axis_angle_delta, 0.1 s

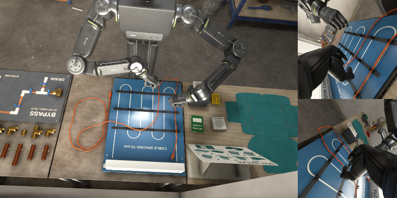R 309 64 121, 23 0 -97, -1 100 0, 13, tips 14 22 91, 14 58 91, 5 36 62, -9 34 56, -18 33 50. L 422 203 123, 23 -7 -97, 27 96 0, 12, tips 14 -22 91, 14 -57 92, 5 -36 63, -8 -34 55, -18 -33 50. Base. Camera 914 -16 1137, -46 6 -89, -3 100 9

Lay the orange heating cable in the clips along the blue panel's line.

right position: 4.2 -4.7 0.4; rotation: -0.15 -0.99 0.00 1.0; gripper: 1.3; thumb: 0.0 0.0 0.0; index: 0.0 0.0 0.0; middle: 0.0 0.0 0.0; ring: 0.0 0.0 0.0; little: 0.0 0.0 0.0
left position: -6.6 -0.4 1.0; rotation: 0.20 0.72 -0.66 7.5; thumb: 0.0 0.0 0.0; index: 0.0 0.0 0.0; middle: 0.0 0.0 -0.1; ring: 0.0 0.0 0.1; little: 0.0 0.0 0.0
base: 0.0 0.0 0.0
